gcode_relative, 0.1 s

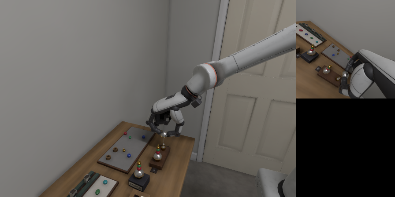R 547 -48 91, 0 0 -100, 100 -1 0, 12, tips 24 42 155, 25 88 157, 9 64 89, -15 61 79, -32 59 72. Camera 391 516 497, 34 -85 -39, -93 -38 1

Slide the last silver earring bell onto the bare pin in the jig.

G91 G1 X0.3 Y-0.7 Z-0.4 A0.0 B0.0 C0.0 S0.0
M100 (ring) 0.0 -1.0 1.0
M100 (little) -0.2 -1.0 0.7
